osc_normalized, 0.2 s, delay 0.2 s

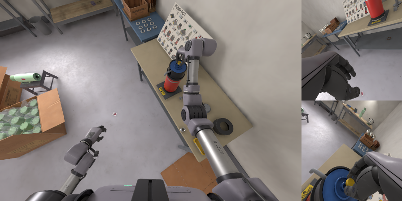R 698 -183 374, 0 0 -100, 87 49 0, 16, tips 15 30 125, 22 61 125, 5 62 125, -12 43 56, -28 40 51. L 230 340 173, 0 0 -100, -99 15 0, 26, tips 15 -26 124, 22 -67 125, 5 -68 125, -11 -40 66, -27 -38 60. Base. Camera 215 1 924, 35 1 -94, 2 -100 0

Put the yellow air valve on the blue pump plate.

[0.000, 0.000, -0.033, 0.000, 0.000, 0.000, 0.96, 0.000, 0.000, 0.000, 0.000, 0.000, 0.000, 0.000, 0.000, 0.000, 0.000, 0.000, 0.000, 0.000, 0.000, 0.000, 0.000, 0.000, 0.000, 0.000, 0.000, 0.000, 0.45, 0.000, 0.000, 0.000, 0.000, 0.000, 0.000, 0.000, 0.000, 0.000, 0.000, 0.000, 0.000, 0.000, 0.000, 0.000, 0.000, 0.000, 0.000]
